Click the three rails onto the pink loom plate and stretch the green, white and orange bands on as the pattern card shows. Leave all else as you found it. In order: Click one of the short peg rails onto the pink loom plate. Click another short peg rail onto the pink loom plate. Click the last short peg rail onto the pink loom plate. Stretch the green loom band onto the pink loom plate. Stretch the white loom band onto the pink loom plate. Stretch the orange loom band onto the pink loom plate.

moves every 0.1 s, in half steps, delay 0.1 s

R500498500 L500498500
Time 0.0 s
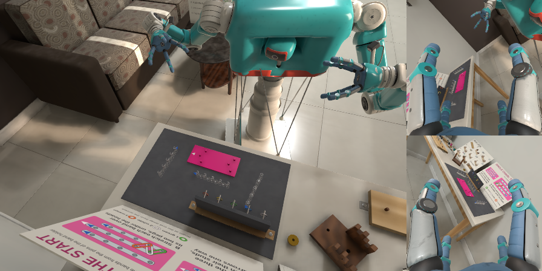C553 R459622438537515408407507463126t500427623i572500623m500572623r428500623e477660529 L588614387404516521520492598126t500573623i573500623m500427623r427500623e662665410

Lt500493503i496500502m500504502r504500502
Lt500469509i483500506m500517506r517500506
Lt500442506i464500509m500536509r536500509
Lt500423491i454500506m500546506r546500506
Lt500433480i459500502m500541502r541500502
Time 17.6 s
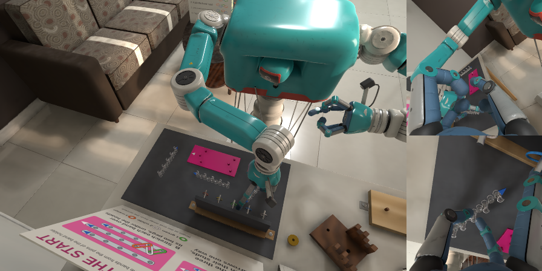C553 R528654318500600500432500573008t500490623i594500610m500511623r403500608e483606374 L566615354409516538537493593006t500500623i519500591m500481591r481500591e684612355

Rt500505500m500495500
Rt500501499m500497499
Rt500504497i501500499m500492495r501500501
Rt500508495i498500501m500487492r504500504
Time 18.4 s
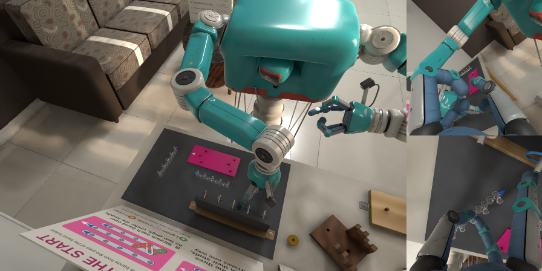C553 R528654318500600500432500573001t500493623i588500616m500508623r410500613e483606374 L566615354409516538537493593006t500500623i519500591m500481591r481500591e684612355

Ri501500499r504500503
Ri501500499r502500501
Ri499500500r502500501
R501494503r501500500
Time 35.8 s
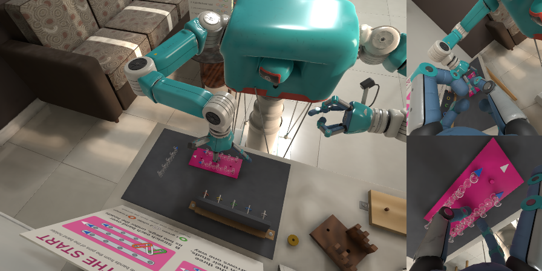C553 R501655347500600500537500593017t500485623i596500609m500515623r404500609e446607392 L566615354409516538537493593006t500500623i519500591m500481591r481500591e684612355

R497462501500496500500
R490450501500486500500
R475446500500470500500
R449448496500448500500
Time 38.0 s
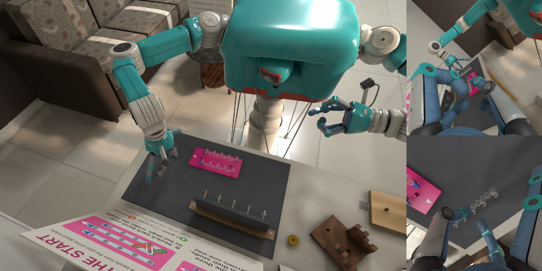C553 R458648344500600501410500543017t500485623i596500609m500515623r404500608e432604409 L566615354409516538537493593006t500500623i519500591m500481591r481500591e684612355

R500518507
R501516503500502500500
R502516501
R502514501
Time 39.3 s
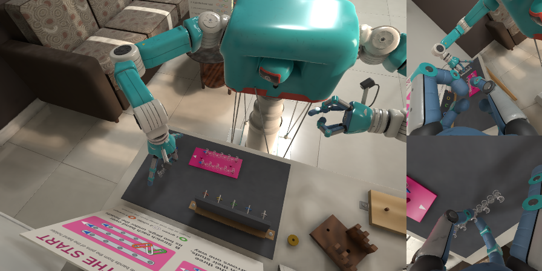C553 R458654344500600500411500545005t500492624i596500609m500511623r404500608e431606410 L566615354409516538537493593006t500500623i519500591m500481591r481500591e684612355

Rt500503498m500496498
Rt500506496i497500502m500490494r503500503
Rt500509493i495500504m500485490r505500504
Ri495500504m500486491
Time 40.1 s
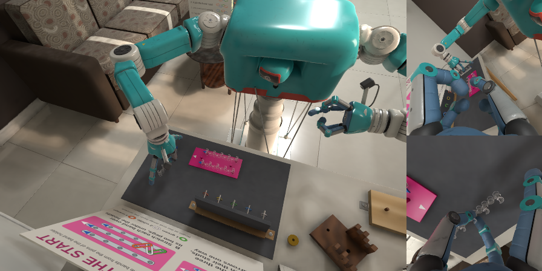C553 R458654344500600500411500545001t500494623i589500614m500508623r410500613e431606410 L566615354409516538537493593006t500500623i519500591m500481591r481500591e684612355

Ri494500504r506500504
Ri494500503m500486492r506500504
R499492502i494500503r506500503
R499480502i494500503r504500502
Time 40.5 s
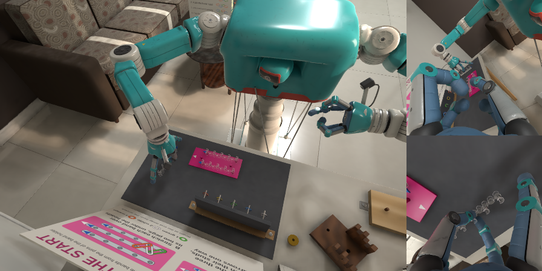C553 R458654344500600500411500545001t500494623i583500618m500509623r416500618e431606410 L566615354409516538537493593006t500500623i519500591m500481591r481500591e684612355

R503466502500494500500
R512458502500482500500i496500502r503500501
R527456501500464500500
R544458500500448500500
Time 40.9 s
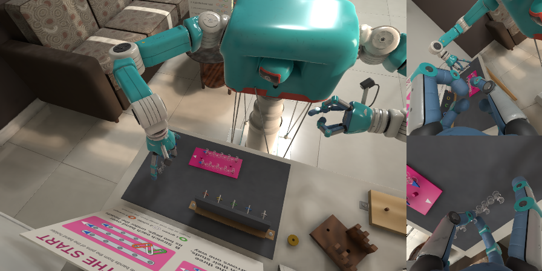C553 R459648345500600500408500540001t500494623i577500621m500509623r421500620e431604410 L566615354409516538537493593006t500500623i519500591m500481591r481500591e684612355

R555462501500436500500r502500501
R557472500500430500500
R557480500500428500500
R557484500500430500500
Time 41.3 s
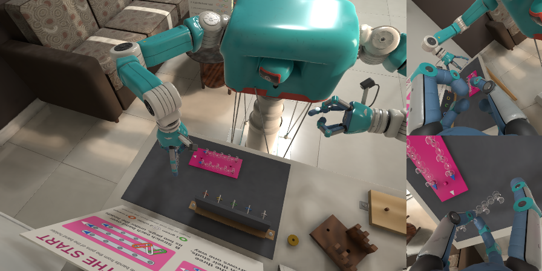C553 R470641344500600500400500496001t500494623i575500622m500509623r424500622e435601405 L566615354409516538537493593006t500500623i519500591m500481591r481500591e684612355

R557488500500430500500
R557492500500428500500e524476474
R560498500500426500500e523478476
R562502501500428500500
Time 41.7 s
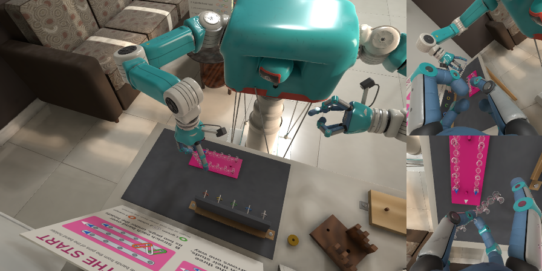C553 R482639344500600500416500445001t500494623i575500622m500509623r424500622e440599399 L566615354409516538537493593006t500500623i519500591m500481591r481500591e684612355

R559514501500434500500
R556522499500442500500
R540528502500458500500
R521528500501476498500
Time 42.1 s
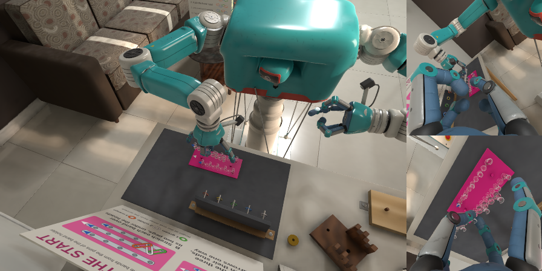C553 R495642343500600500452500412001t500494623i575500622m500509623r424500622e445600393 L566615354409516538537493593006t500500623i519500591m500481591r481500591e684612355

R506520501501488498500
hold
hold
hold
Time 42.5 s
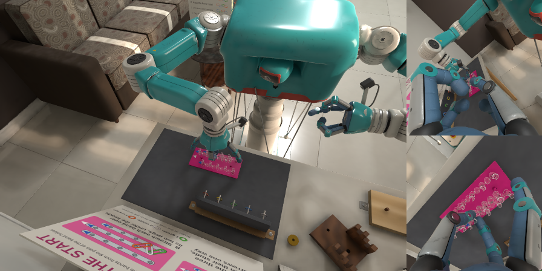C553 R498647343500600501464501407001t500494623i575500622m500508623r424500622e447603391 L566615354409516538537493593006t500500623i519500591m500481591r481500591e684612355

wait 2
R503506499
R505512499
R504516500
R502512501
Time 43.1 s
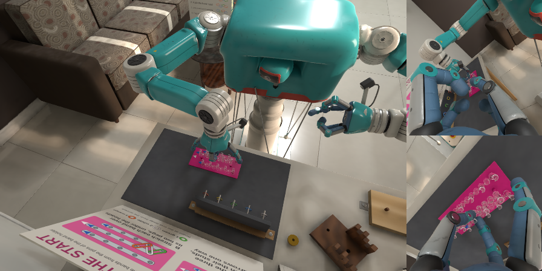C553 R498649343500600501463501407001t500494623i575500622m500508623r424500622e447604391 L566615354409516538537493593006t500500623i519500591m500481591r481500591e684612355

hold
hold
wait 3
R500500500
R501504503
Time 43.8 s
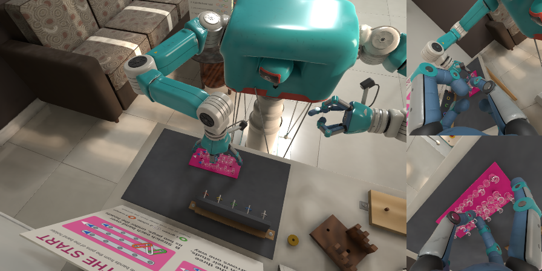C553 R498651343500600501463501407001t500494623i575500622m500509623r424500622e447605391 L566615354409516538537493593006t500500623i519500591m500481591r481500591e684612355

R501506503
R501506503
R502508501
R502508501
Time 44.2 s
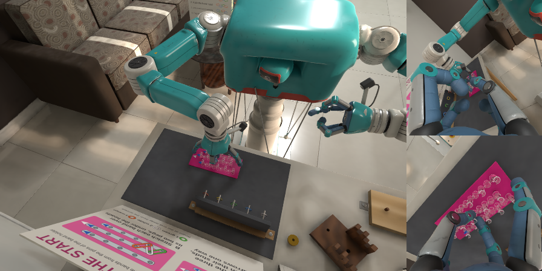C553 R498652343500600501463500407001t500494623i575500622m500508623r424500622e447605391 L566615354409516538537493593006t500500623i519500591m500481591r481500591e684612355

R499508502
R499506502
R499510502
R499512502
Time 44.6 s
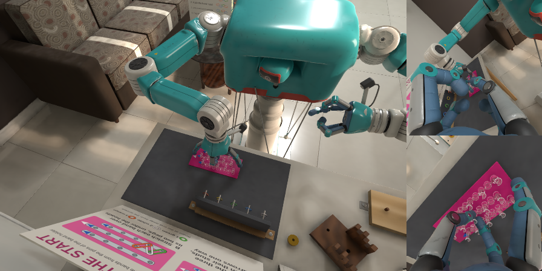C553 R498654343500600500463500407001t500494623i575500622m500508623r424500622e447606391 L566615354409516538537493593006t500500623i519500591m500481591r481500591e684612355

R501514503
R501518503500500500500
R499520502
R498522503
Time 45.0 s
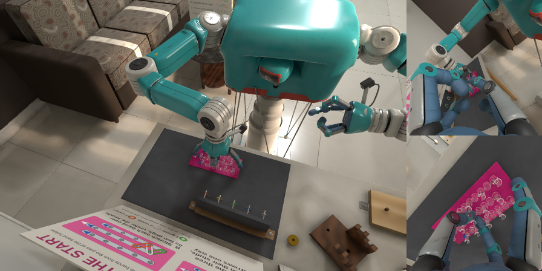C553 R499655343500600499463499407000t500494623i575500622m500507622r424500622e447607391 L566615354409516538537493593006t500500623i519500591m500481591r481500591e684612355

R498522503
R499498502502500501500
hold
hold
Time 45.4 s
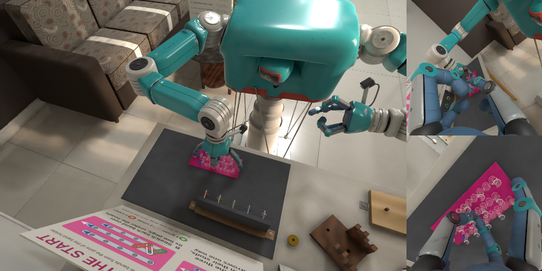C553 R499654343500600499463499407000t500495623i575500622m500507622r424500622e447607391 L566615354409516538537493593006t500500623i519500591m500481591r481500591e684612355

R498500503
hold
hold
R498500503 Lt500499497m500508503
R498500503502500501500 Lt500514503
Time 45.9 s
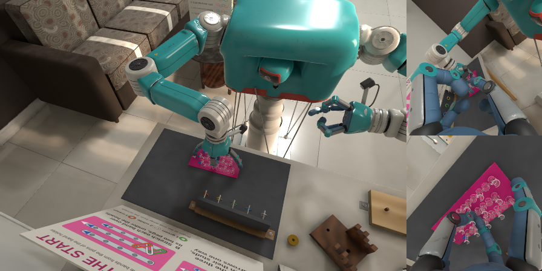C553 R499654342500600499463499407000t500495623i575500622m500507622r424500622e447607391 L566615354409516538537493593006t500500623i519500591m500481591r481500591e684612355

Lt500517504m500508502
Lt500516503m500508502
Lm500509501
Lt500502498m500509501
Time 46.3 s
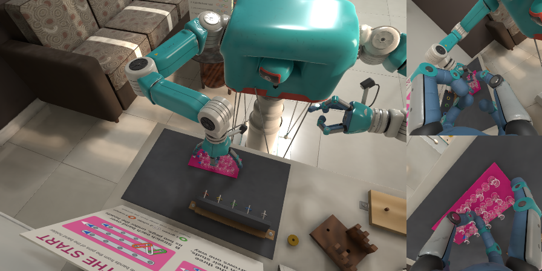C553 R499654343500600500463500407000t500495623i575500622m500507622r424500622e447607391 L566615354409516538537493593012t500514626i519500591m500489595r481500591e684612355

Lt500497497m500509501
Lt500496496m500506502
Lt500496497m500503504
Lm500501505
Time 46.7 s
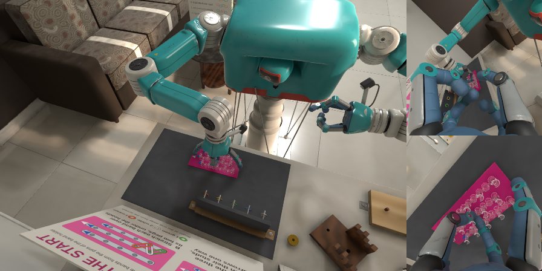C553 R498654343500600500463500407000t500495623i575500622m500507622r424500622e447607391 L566615354409516538537493593002t500514623i519500591m500499597r481500591e684612355

Lt500499499m500499506
Lm500498506
Rt500508496m500487492 Lm500498506
Lm500497506
Lt500501501m500497506
L501496503m500497506
Lm500497506
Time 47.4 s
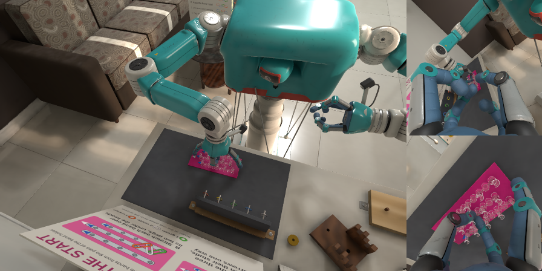C553 R498654343500600500463500407000t500495623i575500622m500507622r424500622e447607391 L566615354409516538537493593003t500512621i519500591m500496610r481500591e684612355

Lm500496506
Lm500496505
Lm500495505
R499498502 Lm500495505
Lm500495505
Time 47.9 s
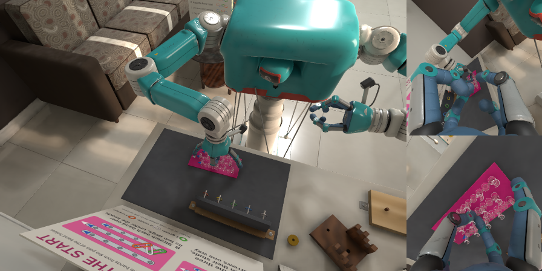C553 R498654343500600500463500407000t500495623i575500622m500507622r424500622e447607391 L566614354409516538537493593009t500513621i519500591m500490619r481500591e684612355

Lm500496504
hold
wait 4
Rt500505497m500490494 L490502494499500497500
Rt500502499m500497498 L478508483498498492500
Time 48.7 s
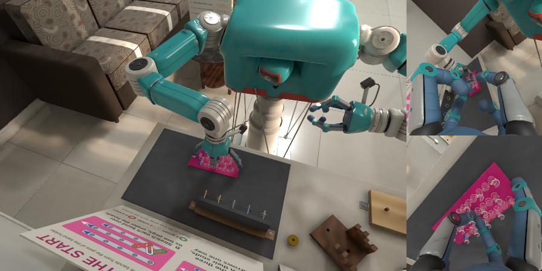C553 R498654343500600500463500407000t500495623i575500622m500507622r424500622e447607391 L566614354409516538537493593014t500513621i519500591m500485624r481500591e684612355

Rt500499500m500501500 L463514468495496485500
R501496503t500498500m500503500 L451518456491494479500
R501486503t500496500m500504500 L439524445487488470500
R501476503t500494500i501500499m500505500r499500499 L430528437482482462500
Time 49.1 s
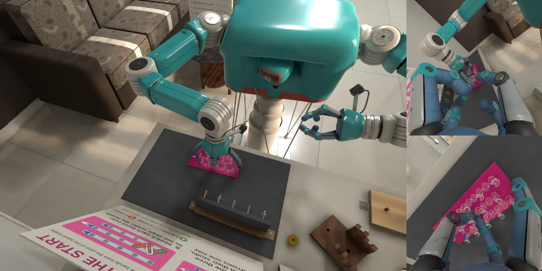C553 R498654343500600500463500407001t500494623i575500622m500508622r424500622e447607391 L559618347410526535534492594014t500513621i519500591m500485624r481500591e676609349

R499466502498504499500t500491500i510500495m500508501r489500494 L426528437475474458500
R496464502499510497500t500494500i514500492r488500494 L426528440470468460500e405382476
R494470503498522492500i513500493m500502501r488500493 L432526442466464467500e404376491
R490478506498536487500i511500493r489500492 L437526445462464474500
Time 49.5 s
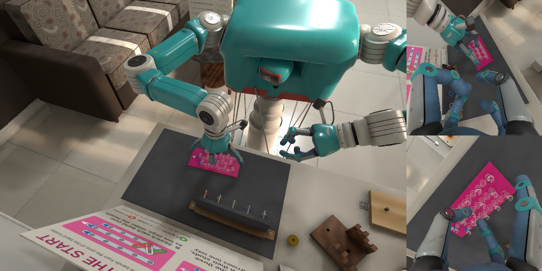C553 R498649343501600500460500408016t500485623i583500618m500515623r417500618e447604392 L543626333418556513516501599014t500513621i519500591m500485624r481500591e658590341

R489484507499540486500i508500494m500499500 L445522455463470484500
R488488505499540486500i505500495r493500494 L455520463467478493500
R488490505501538487500 L462520469471482498500
R490490506501540487500i503500497 L461522468471482498500e456546480
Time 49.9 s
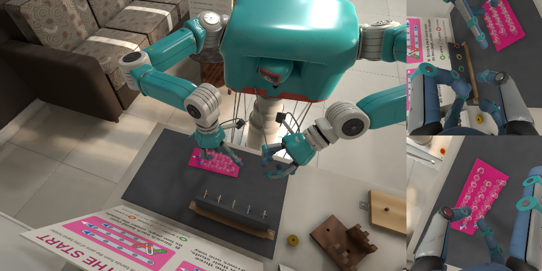C553 R496645344510599497437504423017t500485623i593500611m500515623r406500611e442604396 L531632321427565479496526596014t500513621i519500591m500485624r481500591e637570342

R484490507501550482500 L451524461468482503500e456576472
R482490508504560477500i503500497 L445530455464484507500
R479490509509566473500i503500497 L451528461471488506500
R479492509511568472500 L463522472481494505500
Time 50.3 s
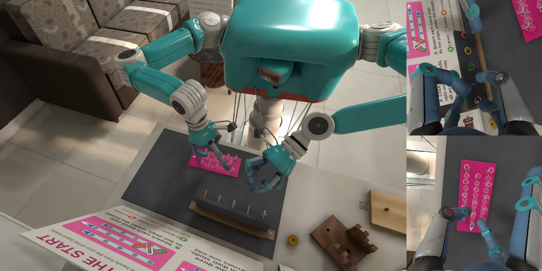C553 R493644345521597492414515451017t500485623i593500611m500515623r404500609e436605402 L521638312430557456484547587014t500513621i519500591m500485624r481500591e627584337

R478494510514566471500 L473514482489498503500
R478496510515564469500i505500495 L482510487
R476500509517558470500 L490506494
R479504509517550475500
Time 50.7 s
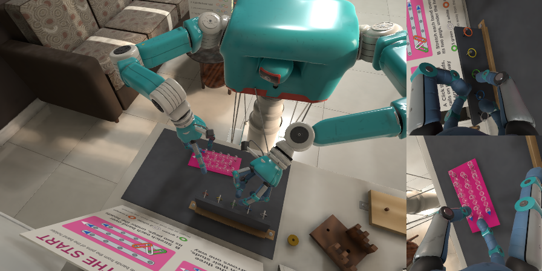C553 R488643346537592486407538500017t500485623i592500612m500515623r404500609e430607412 L515642307430551449481555582014t500513621i519500591m500485624r481500591e620591336

R485506505513536482500i503500497
R493510505509522489500i503500497e492502518
R498506503504510493500e497500510
hold
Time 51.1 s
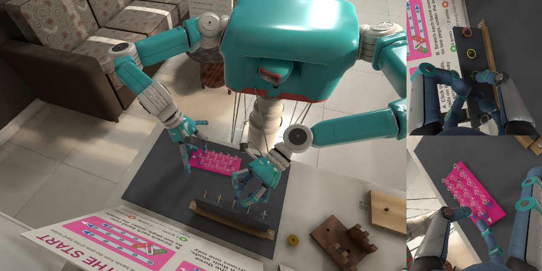C553 R485644347546587483418549529017t500485623i593500612m500515623r404500609e427609418 L514643306430551449481555582014t500513621i519500591m500485624r481500591e620592336

R502498501
L500498500
hold
hold
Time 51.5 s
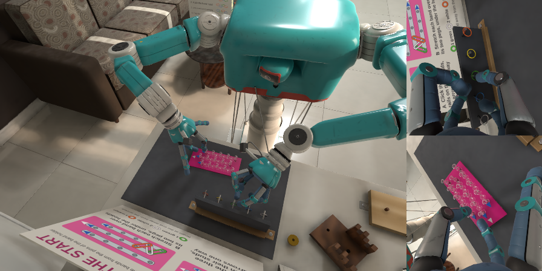C553 R485645347547587483419550530017t500485623i593500612m500515623r404500609e427609419 L514643306430551449481554582014t500513621i519500591m500485624r481500591e620592336

Rt500502500i501500499r502500502
Rt500509499i487500509m500498501r517500513
Rt500525495i461500519m500503506r546500523
Rt500533490i443500518m500502506r564500521
Rt500528488i443500511m500502505r558500512
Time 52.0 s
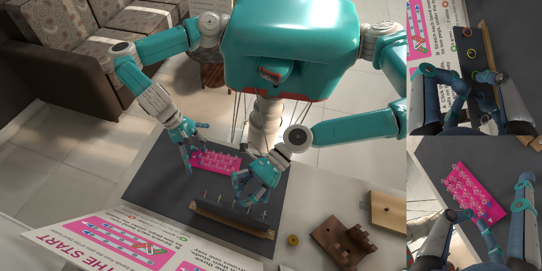C553 R485645347547587483419550530008t500494623i579500621m500516625r418500619e427609419 L514643306430551449481555582014t500513621i519500591m500485624r481500591e620592336

Rt500518489i458500502m500498502r539500503
Rt500509494m500498501
Rt500503498i494500499m500497499r513500498
Rt500500499i494500495m500492493r513500493
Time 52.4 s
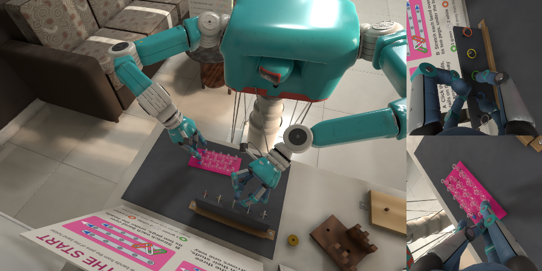C553 R485645347547587483419550530000t500517615i520500631m500523631r474500632e427609419 L514643306430551449481555582014t500513621i519500591m500485624r481500591e620592336

Rt500492504i499500484m500491480r509500481
Rt500486507i501500467m500493466r502500467
Rt500482509i505500466m500498467r493500467
Rt500485507i508500478m500495471
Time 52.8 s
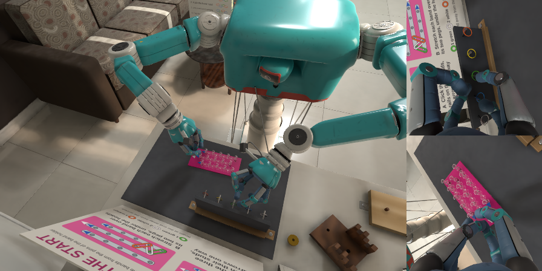C553 R485645347547587483419550530000t500515616i510500616m500522620r490500614e427609419 L514643306430551449481555582014t500513621i519500591m500485624r481500591e620592336

Rt500494502m500502489
Rt500498500i504500498m500504498r497500496
Ri503500497m500503498
R499500502 L502500501
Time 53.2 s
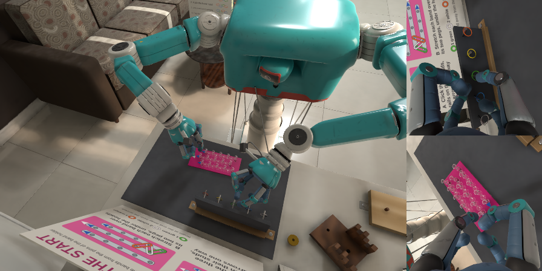C553 R485645347547587483419550530004t500501623i518500594m500518594r481500592e427609419 L514643306430551449481555582014t500513621i519500591m500485624r481500591e620592336

R497508501 L503508499
R497514498500498500500 L499512497
R498516499 L496510495
R497514501 L491508495
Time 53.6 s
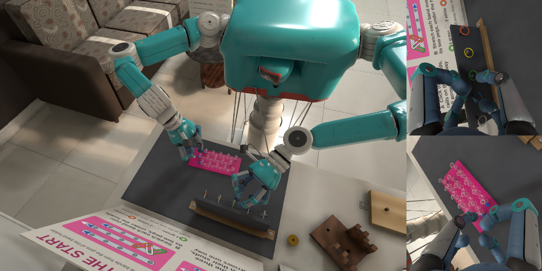C553 R485647347547587483419550529006t500500623i519500591m500519591r481500591e427610419 L514645306430551449481555582014t500513621i519500591m500485624r481500591e620593336

R499510502 L491506495
R501504503 L493502496
R502500501
Lm500499500
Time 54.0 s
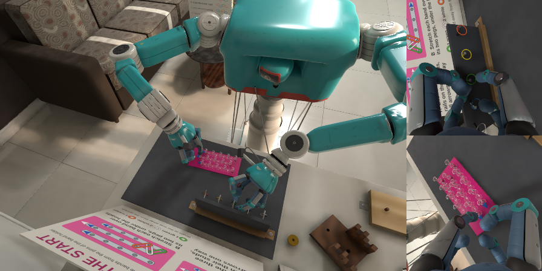C553 R484650347547587484419550529006t500500623i520500591m500519591r481500591e427611419 L512646304430551450481554582014t500513621i519500591m500486623r481500591e618595336

hold
Lm500498500
Lt500487497m500502500
Lm500513496
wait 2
